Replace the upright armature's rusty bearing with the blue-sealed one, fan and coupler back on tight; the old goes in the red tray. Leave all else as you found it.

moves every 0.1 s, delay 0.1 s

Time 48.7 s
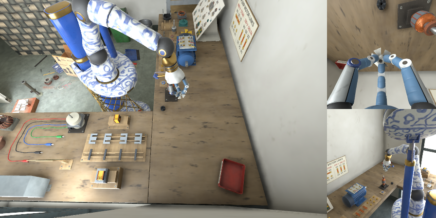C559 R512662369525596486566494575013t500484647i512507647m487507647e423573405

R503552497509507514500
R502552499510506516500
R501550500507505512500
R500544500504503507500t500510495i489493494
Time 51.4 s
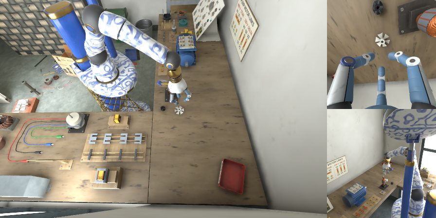C559 R513671368520597488570494571037t500474646i523513647m477513646e429578399

R492461520499494501500
R487470531502494508500
R485483539506494515500
R484495543509495519500
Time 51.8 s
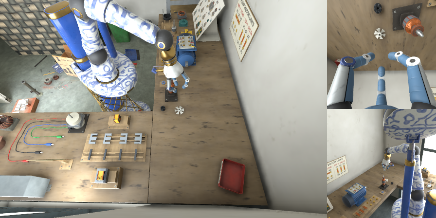C559 R510655374525596487564494577037t500474646i523513647m477513646e420571408

R484506543508497516500i499500500
R485515537506498511500
R490529522504499506500
R497537507
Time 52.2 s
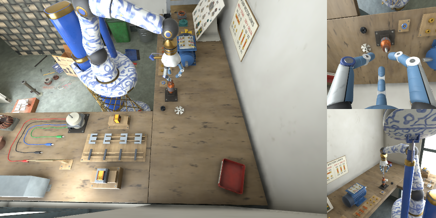C559 R502655395502600498559501581037t500474646i523513647m477513646e423571410

R500530501
R500519500
R499511500
R499506500
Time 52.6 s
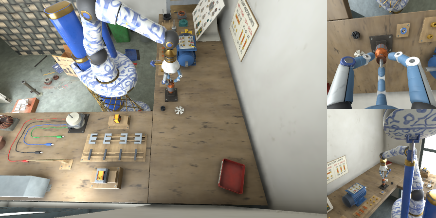C559 R501668397500600500559500581036t500474646i523513647m477513646e427573407

R500502500
hold
hold
R500499499500499500500t500501500i499499500
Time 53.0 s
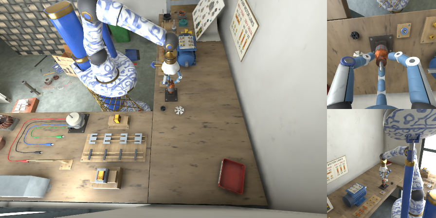C559 R501669397500600500559500581036t500474646i523513647m477513646e427574407

Rt500505500i495497500m504498500
R500500500500499500500
R500500500t500505500i495497500m504498500
Rt500505500i495497500m504497500
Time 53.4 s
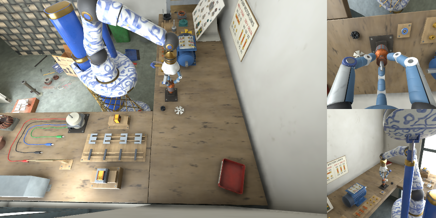C559 R501669396500600500558500582030t500477646i519511647m480512646e427574407

Rt500505500i495497500m504497500
Rt500505500i499500499m504497500
Rt500505497i491495495m507496496
Rt500518490i475486484m523487485
Rt500523486i469482478m529484479
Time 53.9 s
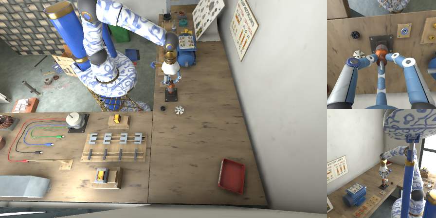C559 R501669396500600500557500582022t500482647i517510647m483510647e427574407

Rt500522488i471483479m528485481
Rt500521488
hold
R500495500
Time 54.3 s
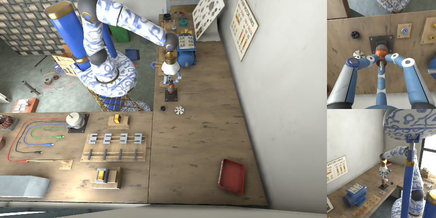C559 R501669396500600500558500582019t500483646i515509646m484509646e427574407

R500491500
R500489500t500522487i470482478m529484479
R500487500t500525484i467481473m532482475
R500484500t500528482i464480469m534480471
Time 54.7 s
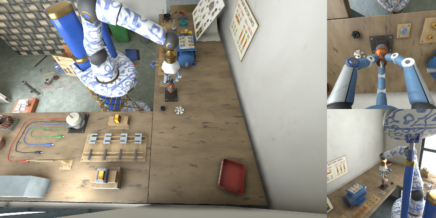C559 R501667396499600500557500582019t500483646i515508646m485510646e427573407

R500485500t500529481i462479467m535479470
Ri461480467m534478470
R500498500
R500500500
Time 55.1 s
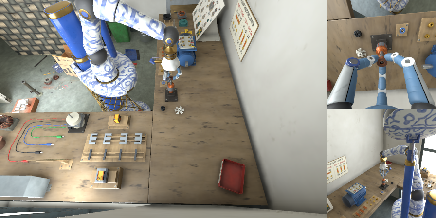C559 R501662396500600500557500582018t500484645i516507646m486511645e425572408

hold
R499498500t500527483i463483470m531478473
R500488500t500521488i468486478m525481481
R501477497t500518490i472488483m521484485
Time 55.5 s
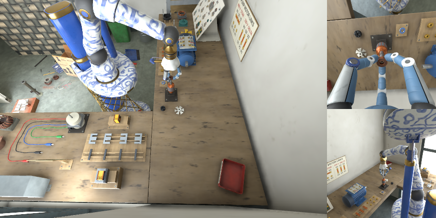C559 R501662396500600500557500582018t500484645i516508646m486510645e425572408

R507476482498501498500t500515492i476489486m519486488
R514484466496502495500t500512495i481491490m515489491
R517495456494503491500t500508497i486494493m511492494
R518502452493503488500i486493493m512492494
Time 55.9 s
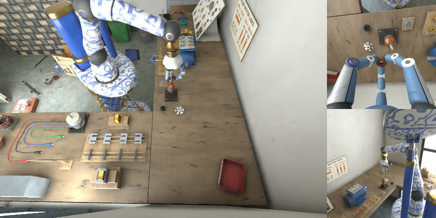C559 R505653386505600496559501581019t500483646i515509646m483509646e425573408

R519506451493505486500t500510495i485493492m514493493
R520509449493506485500t500511494i485492492m515493492
R520512450494507487500t500511495
R519514450496507490500m514492493
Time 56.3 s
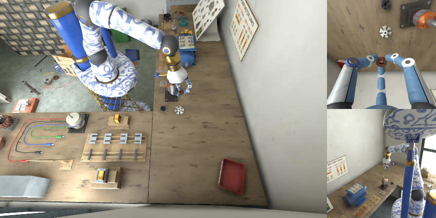C559 R514656364524596485565496576020t500483646i515509646m483509646e425575402

R520517452498507493500t500510496i486492493
R519519452498508495500
R519520453497508495500
R520520454496508494500i486493493m513493493
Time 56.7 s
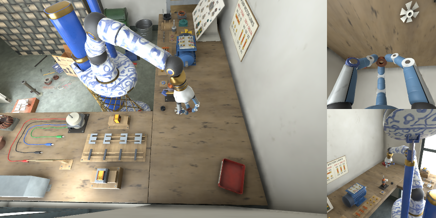C559 R523664342530593479573492568020t500482646i515509646m483509646e433584392

R519521454494508491500
R519521454492507488500
R518521453491507486500
R519521453490506485500
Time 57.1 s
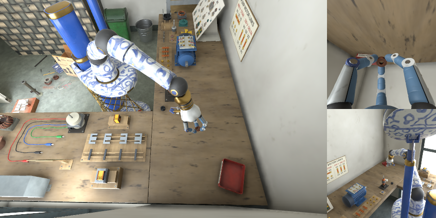C559 R532672321539586468578487561020t500482646i515509646m484509646e440595384

R519521454490505486500
R518520456491504488500
R514516465494503491500
R510512475496502494500
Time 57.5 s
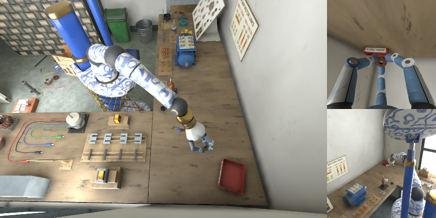C559 R540681302551573455579480557020t500482646i515509646m484509646e445608377

R505506487497501497500
R502502496
Rt500506497i491495496m509496496
hold
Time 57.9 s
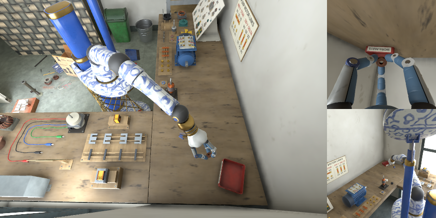C559 R542683296553570452579479557020t500482646i515509646m484509646e447615374

hold
Rt500507497i490495495m508495496 B504500500
B512500500
B520500500
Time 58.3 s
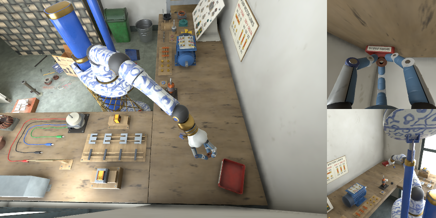C559 R543682296553570452579479557020t500482646i516509647m484510646e448615374

B527500500
B532500500
B534500500
B535500500
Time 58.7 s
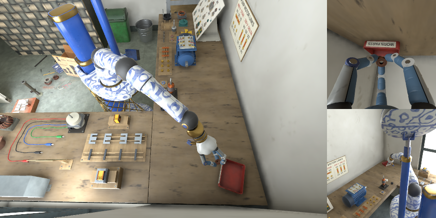C559 R552683287553570452579479557020t500482646i516509647m484510646e456615366

B534500500
B530500500
B525500500
B518500500
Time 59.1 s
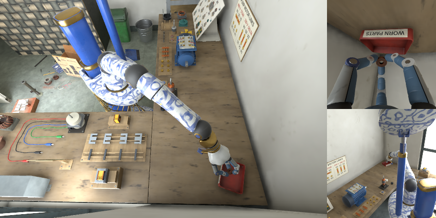C559 R563683278553570452579479557020t500482646i516509647m484510646e467615356

B510500500
hold
hold
hold
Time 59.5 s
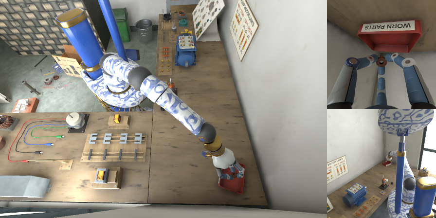C559 R566683275553570452579479557020t500482646i516509647m484510646e471615353

hold
R507508494
R512516489
R512525489
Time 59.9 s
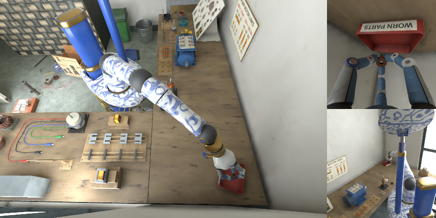C559 R568685274553570452579479557020t500482646i516509647m483510646e472618352

R508527492
R504520496t500508497i488495495m510494495
R501511499t500507497i490496495m508495496
R500504500
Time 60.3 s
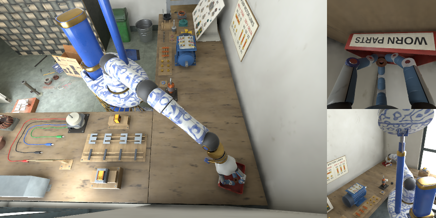C559 R571695271553570452579479557020t500482646i516509647m483509646e475632351

hold
R500500500m509495496
hold
Rt500505498i493496497m507496497
Rt500502499i497499499m502499499
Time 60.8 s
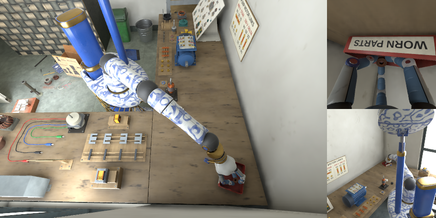C559 R571696271553570452579479557021t500482646i515509646m483509646e476632351

R500500500501501499500t500499500i501500500m499500500
Rt500499500i501501500m499501500
R500499500500500500500t500498500i501501500m499501500
Rt500498500i502501500m498501500
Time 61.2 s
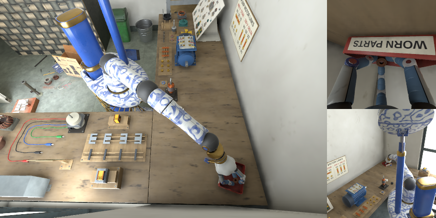C559 R571696271553570452580478556024t500481646i517510647m482510646e476633351

R500497500t500496500i503502500m497502500
R499487500i504502500m498501500
R498475501t500497500
R490465508501500501500m499501500
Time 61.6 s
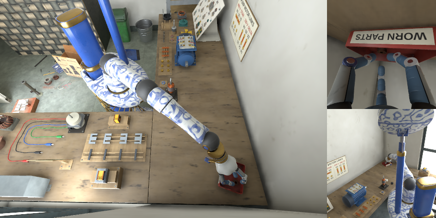C559 R571692271553570452580478556031t500477646i520512647m479512646e475631351

R482459517503500503500
R473461525506500507500t500499500
R468467530508499510500
R465470531510499511500
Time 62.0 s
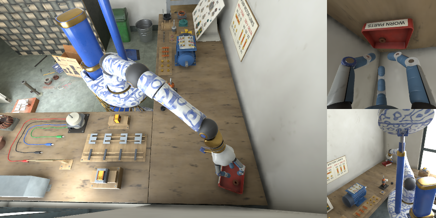C559 R561675279548576456581480555033t500475646i521513647m479513646e469611354

R466472531510500511500
R471476527508500509500
R479482520506499507500
R489491511
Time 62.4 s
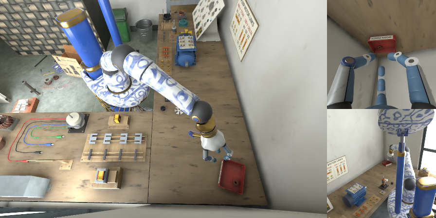C559 R547664292538586465583485554034t500475646i521513647m478513646e460595359

R497497504502500502500
hold
hold
B499500500
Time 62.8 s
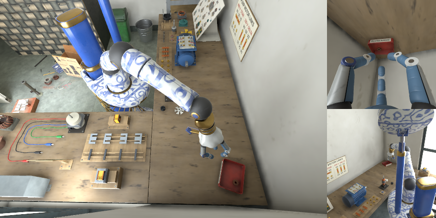C559 R546663293535588468583486554034t500475646i521513647m478513646e458593360

B491500500
B476500500
B461500501
B452500501
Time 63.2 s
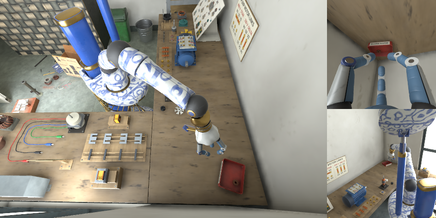C559 R541663298535588468583486554034t500475646i521513647m478513646e455593364

B449500501
R499500500 B453500500
B462500500
B477500500
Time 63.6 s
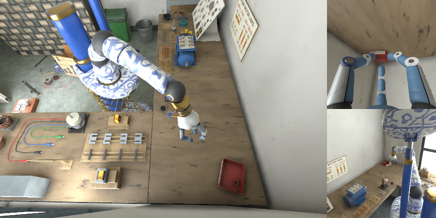C559 R524663313536588468583486554034t500475646i521513647m478513646e439593378

hold
hold
hold
hold
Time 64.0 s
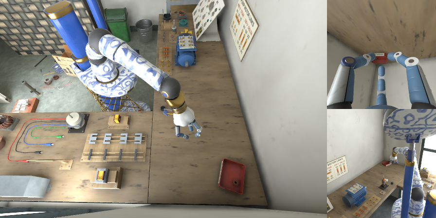C559 R522663315535588468583486554034t500475646i521513647m478513646e435593382

hold
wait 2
Rt500494502i505503501m495503502
Rt500478505i519511504m481511505
Rt500458504i537521503m464521504
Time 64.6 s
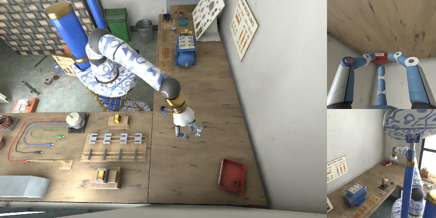C559 R522663315535588468583486554036t500474647i522513647m478513647e435593382

Rt500452498i542524498m458524498
Ri532519495m468519495
Rt500482495m482510495
hold
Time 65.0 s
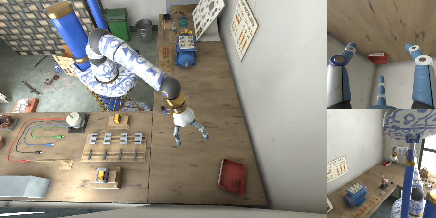C559 R522663315535588468583486554132t500424648i564537649m436537649e435593382

hold
hold
R498489506503500503500t500503501i498499500m501500500
R496478514506499507500t500514500i493496500m506497499
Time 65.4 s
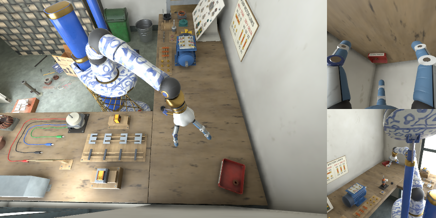C559 R522663315535588468583486554142t500418646i570541646m429541647e435593382

R493472524505498507500t500513500i490493500m510494500
R490471531504498505500t500510500i490494500m509494500
R487475538503497503500t500506500i490494500m510494500
R485482541502495502500t500505500i490494500m510495500
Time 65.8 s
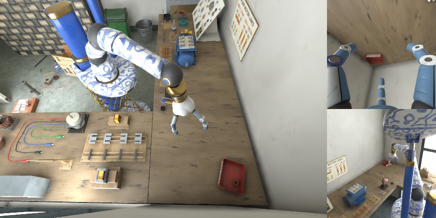C559 R520654323529592474583489555126t500431647i562536647m437536647e434589386

R484489544501495501500t500505500i490494500m510495500
R483494546501494501500t500505500i490494500m510495500
R484498546501493502500t500507500i490494500m510494500
R484500546501492502500t500508500i490494500m510494500
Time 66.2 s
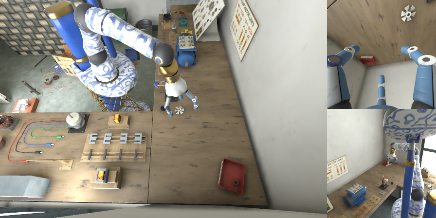C559 R512647344529593478579490561101t500438647i549528647m450529647e424577397

R483500545501492502500t500508499i490494496m510494498
R483500545501492502500t500508500i490494492m510494494
R484500545501492501500t500508500i490494488m510494490
R483500546501492501500t500509500i489494490m511493488
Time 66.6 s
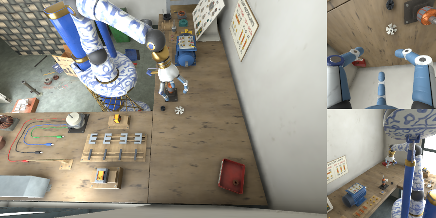C559 R505647364529594482571492570075t500447646i536520643m463522645e415569410

R483500545501492502500t500511494i490495493m510494491
R484500544501492502500t500512490i496498497m508495495
R484500545501492501500t500512487i498499499m503499498
R483500545502492501500t500512491i498499500m502499500
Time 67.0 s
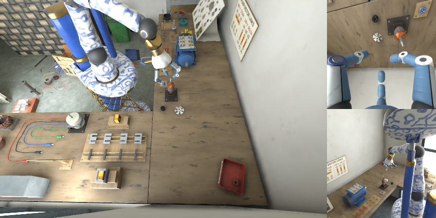C559 R498647384530594485562492578048t500461641i524514633m475514633e407565423

R484500545502492501500t500509495m501499500
R484501545502491501500t500501503i497498499m503498499
R484505544502491501500t500493504i499499500m501499500
R486512541502492501500t500499499
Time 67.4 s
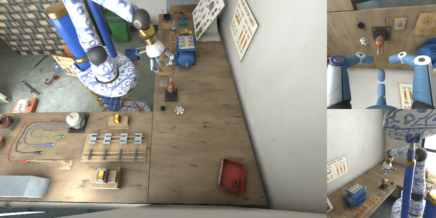C559 R490647404531595491552492585037t500472634i523513633m477513632e398563437

R489524533501493501500
R492536523501494501500t500504497
R495544511500494501500t500503499
R498546503499495500500t500503500
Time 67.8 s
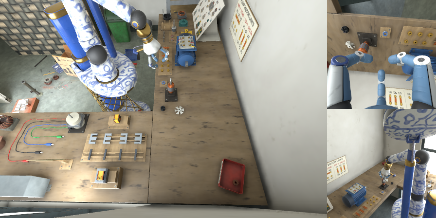C559 R485658419530595495543491590037t500471633i522513633m478513633e395564441

R500547500499497500500
R500545500500498500500
R500536500500498501500
R500526501500498502500
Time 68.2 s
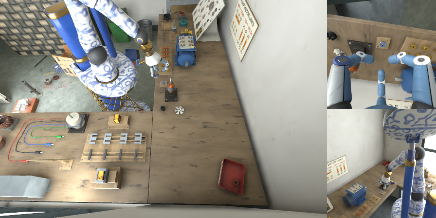C559 R485678420530595496538492592036t500474633i522513633m478513633e406564429

R500514501500499502500
hold
hold
hold
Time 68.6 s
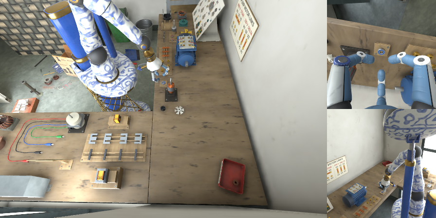C559 R485686420528596496536493593035t500474633i522513633m478513633e412566423

R504505499501500504500
R509511499501500508500
R511515498502500512500
R509516499502500514500
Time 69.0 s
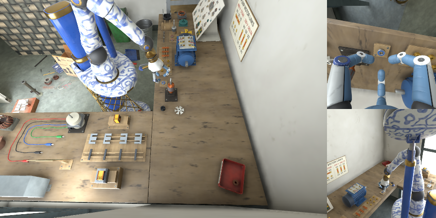C559 R487688420522598497537495593035t500474633i522513633m478513633e417567419

R506517498501500514500
R504517499501500511500e528518482
R502516500501500506500
R500514500
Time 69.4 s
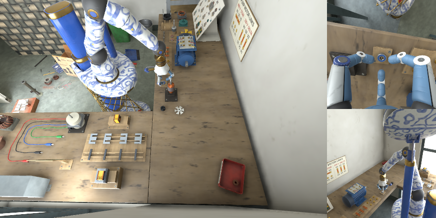C559 R489696420502600500537500593035t500474633i522513633m478513633e431575410

R499510501
R499505500
R500502500
hold
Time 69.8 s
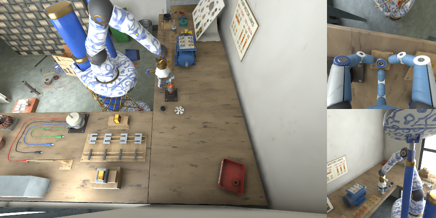C559 R489700420500600500537500593035t500474633i522513633m478513633e435577408

hold
hold
R500501499
R500502499
R500503499
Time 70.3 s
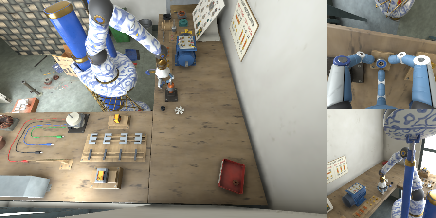C559 R489701420500600500537500593035t500474633i522513633m478513633e435578408

R500504500
R500504500
R500500500
Ri501501501m500501501
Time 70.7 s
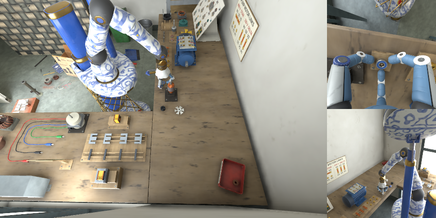C559 R489702419501600500537500593035t500474632i522512632m478512632e436578408

hold
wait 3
Rt500505500i496498500m504498500
hold
Rm504497500
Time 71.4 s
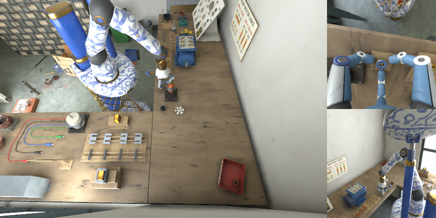C559 R489702419500600500537500593034t500475633i522513633m478513633e436578408

R500501500t500503500i496497500m504497500
Rt500503500i496498500m504497500
R500501500t500503500i496498500m504498500
Rt500499500i499500500m501500500
